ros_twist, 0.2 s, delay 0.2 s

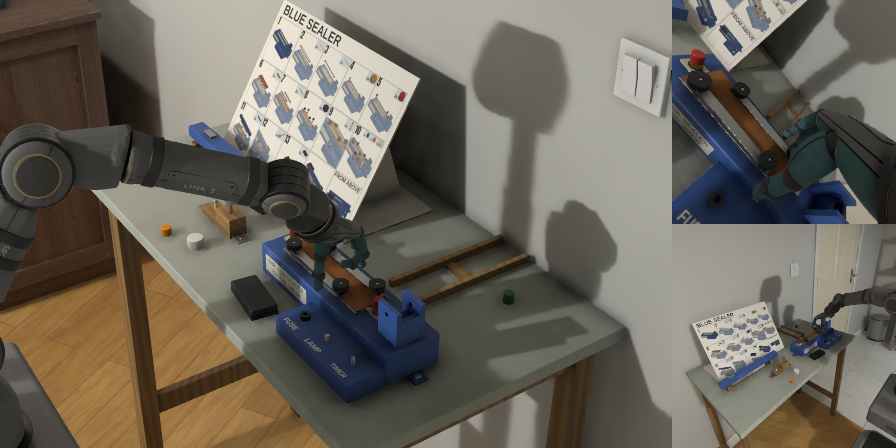R 593 -75 98, 0 0 -100, 99 13 0, 50, tips 13 -1 105, 15 83 106, 4 40 80. Base. Camera -109 -1179 1018, 45 71 -54, 85 -53 0

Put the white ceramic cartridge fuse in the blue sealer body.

twist: {linear: {x: 0.000, y: 0.000, z: 0.000}, angular: {x: 0.00, y: 0.00, z: 0.00}}
gripper: {position: 0.059}
thumb: {thumb_x: 0.000, thumb_y: 0.000, thumb_z: 0.000}
index: {index_x: 0.000, index_y: 0.000, index_z: 0.000}
middle: {middle_x: 0.001, middle_y: 0.005, middle_z: -0.016}
cmd_vel: {linear: {x: 0.000, y: 0.000}, angular: {z: 0.00}}
